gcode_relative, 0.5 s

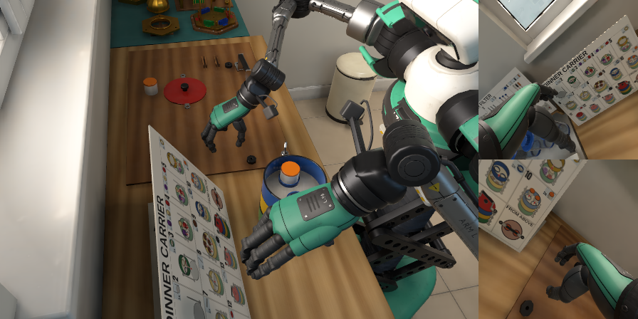R 527 -108 80, 0 1 -100, 100 3 0, 53, tips 15 13 124, 24 81 125, 7 81 125, -10 40 66, -21 39 59. L 505 334 315, 0 0 -100, -100 0 0, 96, tips 15 12 123, 21 -106 124, 4 -106 125, -13 -107 122, -28 -104 102. Base. Camera 635 591 802, -14 -66 -74, -98 18 2

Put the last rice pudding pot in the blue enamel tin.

T1 G91 G1 X52.9 Y-97.6 Z-0.3 A0.1 B0.2 C-4.6 S53.5
